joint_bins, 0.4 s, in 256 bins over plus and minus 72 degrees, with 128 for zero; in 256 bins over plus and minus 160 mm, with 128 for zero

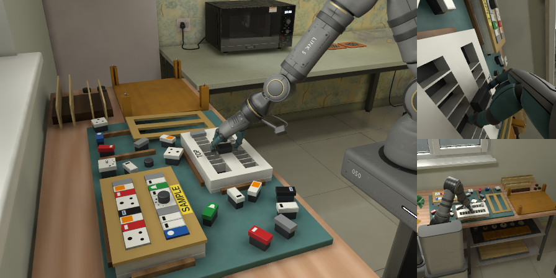R joints 58 23 23 127 -164 13 116, 421 -262 870, -2 -44 -90, 100 -3 0, 34, tips 13 7 105, 13 71 105, 5 36 62. Torso joints 537. Base. Camera 755 488 1321, -32 -83 -46, -93 36 0

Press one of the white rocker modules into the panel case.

153 141 145 112 144 95 111 109 128 128 128 128 128 128 128 128 128 127 128 128 128
